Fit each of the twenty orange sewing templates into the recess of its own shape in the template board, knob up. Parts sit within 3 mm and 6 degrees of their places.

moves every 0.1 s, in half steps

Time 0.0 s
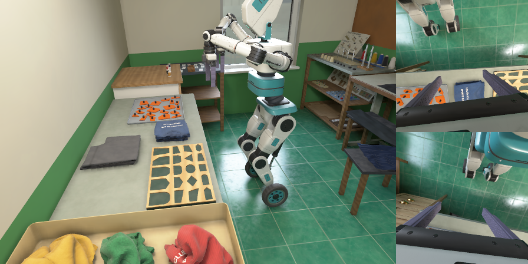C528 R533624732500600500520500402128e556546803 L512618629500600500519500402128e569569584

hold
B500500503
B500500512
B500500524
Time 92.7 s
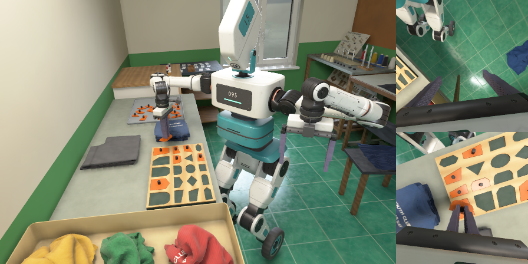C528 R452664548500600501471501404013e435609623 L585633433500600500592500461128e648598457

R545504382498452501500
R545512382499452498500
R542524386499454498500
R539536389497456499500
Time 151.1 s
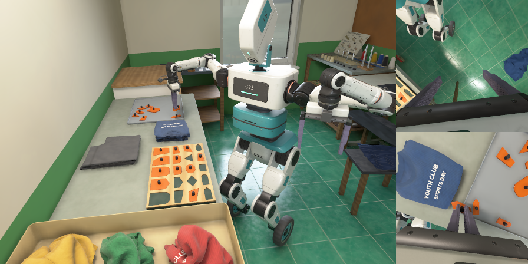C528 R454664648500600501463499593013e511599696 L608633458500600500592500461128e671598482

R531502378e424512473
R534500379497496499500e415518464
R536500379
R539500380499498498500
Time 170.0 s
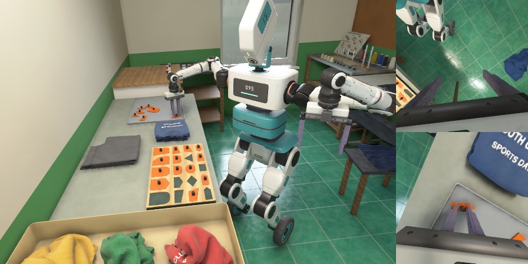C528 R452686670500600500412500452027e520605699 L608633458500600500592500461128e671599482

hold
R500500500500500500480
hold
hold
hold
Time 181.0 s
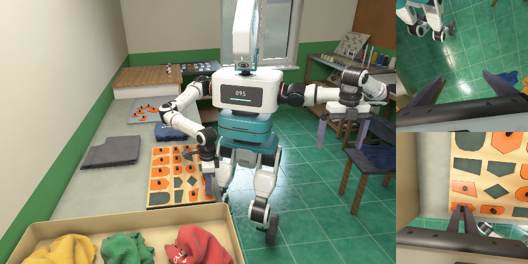C528 R504684461500600500494500600013e462619524 L627633461500600500600500495128e678599505

hold
hold
hold
hold
hold
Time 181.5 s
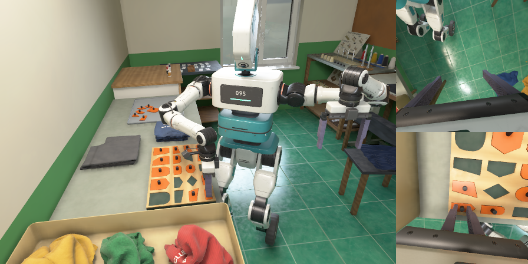C528 R504685461500600500494500600028e462619524 L627633461500600500600500495128e678599505

R498492501
R498480501
R490464507
R473448518
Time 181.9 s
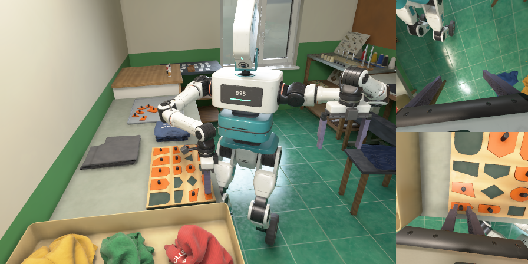C528 R502679463500600500494500600028e461617524 L627633461500600500600500495128e678599505

R450440534
R425440552
R409452565
R402468573
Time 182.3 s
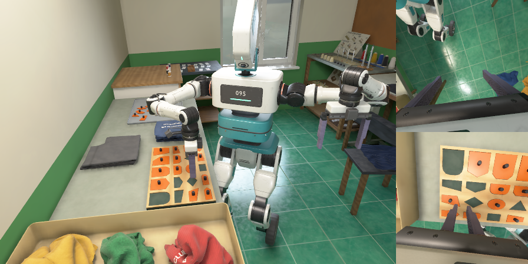C528 R485667474500600499495501600028e447613534 L627633461500600500600500495128e678599505

R399486581
R399496585
R402500586
R405502587
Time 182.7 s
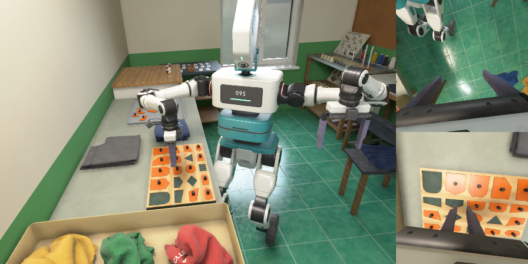C528 R464666492500600499494501600028e431613556 L627633461500600500600500495128e678599505

R406502591
R410502593
R414500596
R417500599
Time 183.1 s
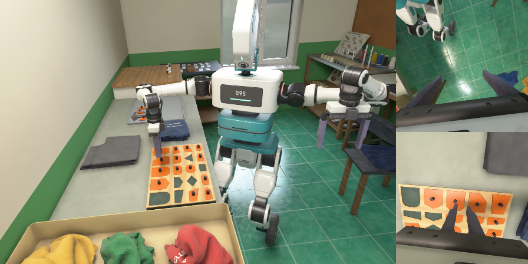C528 R445666513500600499494501600028e423613581 L627633461500600500600500495128e678599505

R421500602
R422500603
R427500605
R430500608
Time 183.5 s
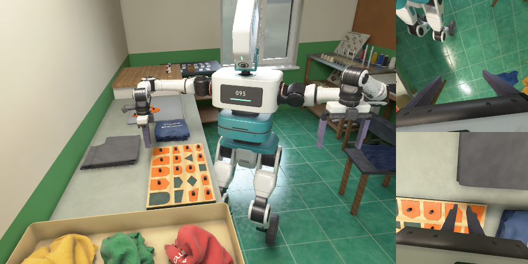C528 R428666536500600499494501600028e425610608 L627633461500600500600500495128e678599505

R434500611
R438500613
R443500615
R446500616e552490588
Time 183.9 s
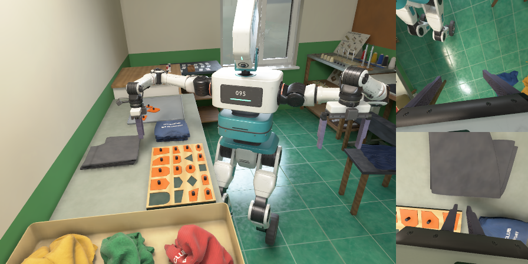C528 R415666561500600500494500600028e434605631 L627633461500600500600500495128e678599505

R451500618e557494579
R456500620
R461500624
R465500624
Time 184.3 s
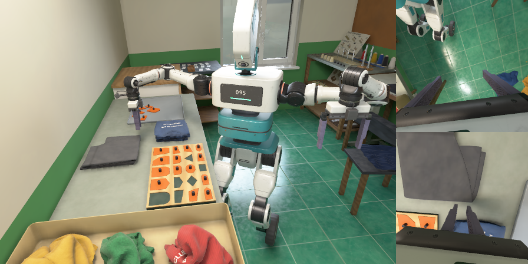C528 R406666587500600499494501600028e448603647 L627633461500600500600500495128e678598505

R470500624
R472500625e559498542
R478500627e556504537
R482498627e553502532
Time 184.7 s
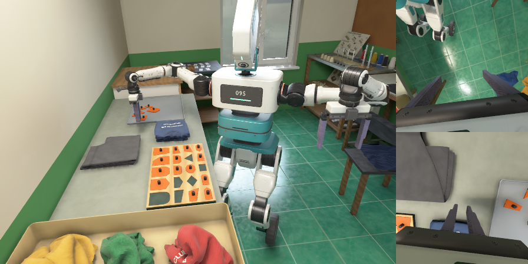C528 R401666615500600499494501600028e461602657 L627633461500600500600500495128e678599505

R487498627e552500528
R492500629e545502523
R494502628e537502517
R498502628e533498513
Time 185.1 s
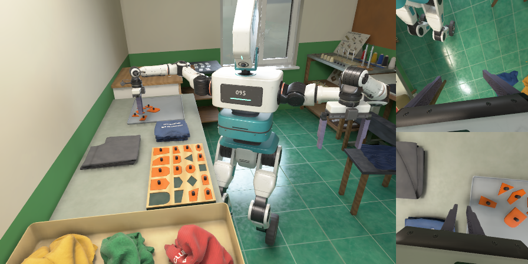C528 R399666643500600499494501600028e471603662 L627633461500600500600500495128e678599505

R503500628e525500510
R506498629e524498508
R510504629e516500505
R514512627e508506503
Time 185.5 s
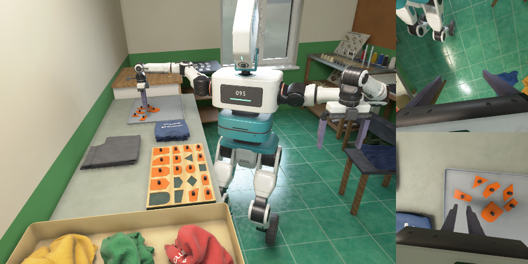C528 R401667671500600499495501600028e475603664 L627633461500600500600500495128e678599505

R514524624e500516500
R516536619
R515544602
R514546582
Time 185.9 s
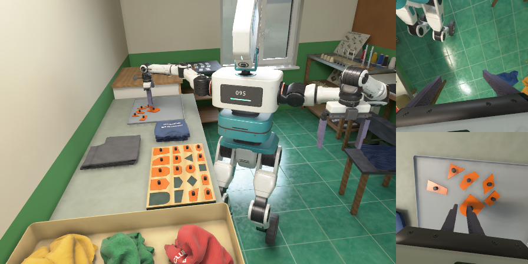C528 R405675695500600499495501600028e473607663 L627633461500600500600500495128e678599505

R509540558
R504530536
R500518518
R499506507
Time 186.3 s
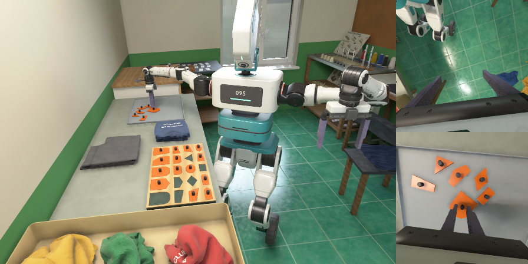C528 R406680702500600500494500600028e469610662 L627633461500600500600500495128e678599505

hold
hold
R503510501
R503518501
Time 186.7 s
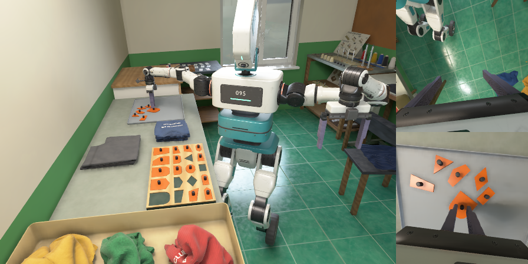C528 R407682702500600500495500600028e470610662 L627633461500600500600500495128e678599505

R503522501
R500520500
R500516500
R500510500500500500479
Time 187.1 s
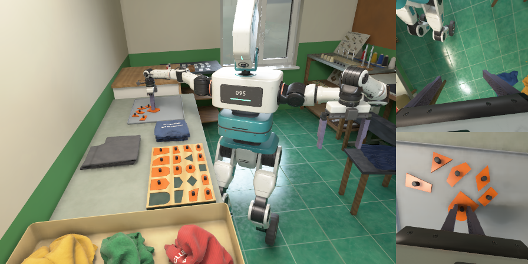C528 R407685702500600500494500600028e470613662 L627633461500600500600500495128e678599505

hold
hold
R500500500
hold
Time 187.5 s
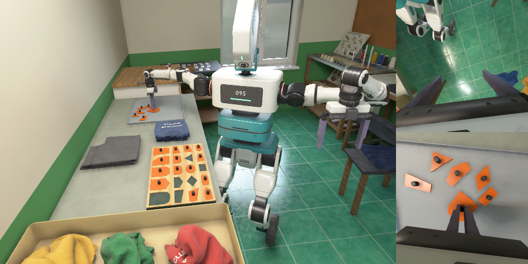C528 R407686703500600500495500600013e470613662 L627633461500600500600500495128e678599505

hold
R500498500
R500488500
R499474498
R497456486500498500500
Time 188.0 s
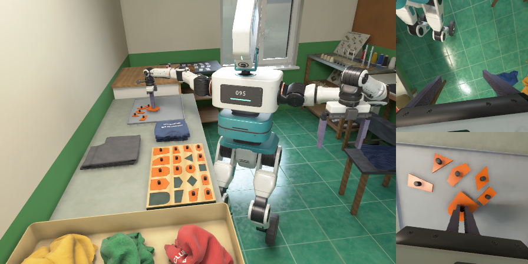C528 R407682702500600500494500600013e470611662 L627633461500600500600500495128e678599505

R492440466
R485434438500496500500e520470508
R479434412500494500500e519474506
R477446391498494501500
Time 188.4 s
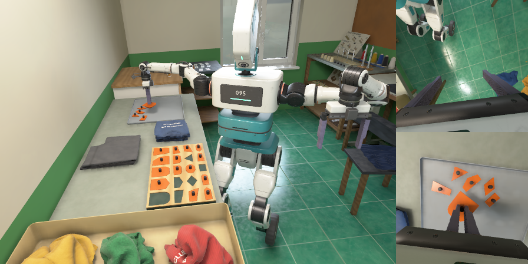C528 R403668687500600501491499600013e474605664 L627633461500600500600500495128e678599505

R477462376497492499500
R478480370497492499500
R479494368497492499500e481498494
R482500368497492499500e473504491
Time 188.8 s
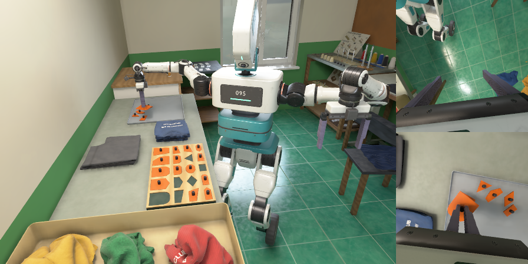C528 R398664659500600501485499599013e474601663 L627633461500600500600500495128e678599505

R484502368497492499500e470502488
R488500368498492501500e466498485
R493500368498490501500e463500483
R497500368499490498500e453502476
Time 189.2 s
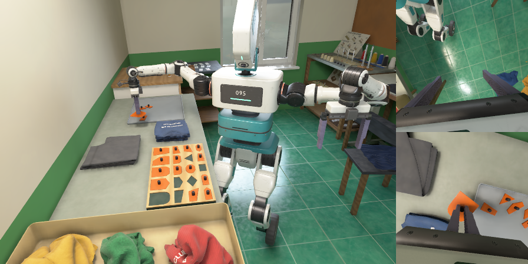C528 R396664630499600501478499598013e467601660 L627633461500600500600500495128e678599505

R498500369499492498500e448504472
R503500369497492499500
R506500368498492501500
R509500369498492501500
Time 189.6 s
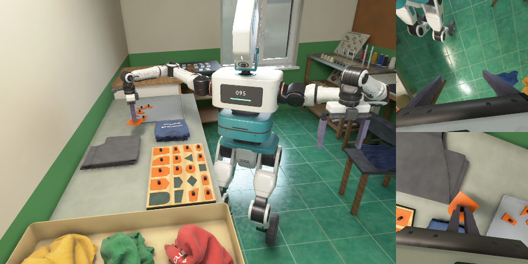C528 R397664602500600501472499596013e454601653 L627633461500600500600500495128e678599505

R511500369499492498500e435508445
R516500370499490498500e434518439
R520500370498490501500
R524500372498492501500
